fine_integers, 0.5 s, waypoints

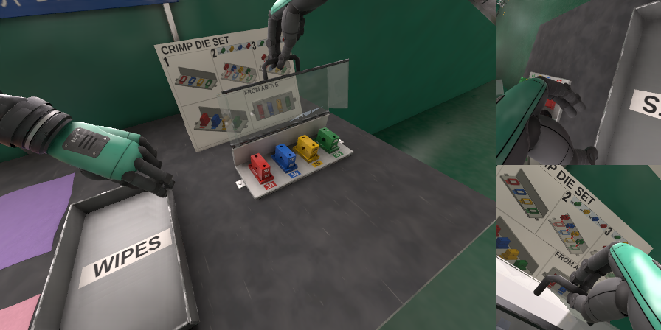R 655 41 231, 11 9 -99, 78 61 15, 0, tips 15 41 124, 24 54 125, 6 53 124, -10 42 56, -22 42 51. L 370 257 101, 26 0 -97, 0 100 0, 48, tips 15 -15 124, 24 -78 126, 7 -78 125, -10 -41 66, -21 -39 60. Base. Head 12 28. Camera 225 19 340, 67 18 -71, 20 -98 -6
65515,4133,23145,13471,27617,2060,0,1528,4101,12354,2362,5351,12502,563,5254,12439,-994,4170,5616,-2187,4179,5105,36999,25679,10056,31,28774,46,4812,1543,-1507,12432,2386,-7808,12561,668,-7830,12532,-989,-4058,6581,-2104,-3866,5953,0,0,0,2100,4877

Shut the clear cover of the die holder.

60690,274,23725,13301,27201,3177,35,1646,5581,11762,2197,4594,12203,544,4736,12178,-1056,4220,5582,-2140,4133,5120,36948,25647,10076,31,28769,60,4855,1552,-1439,12404,2384,-7862,12566,666,-7835,12528,-991,-4056,6593,-2074,-3870,5957,5,6,-3,2098,4877
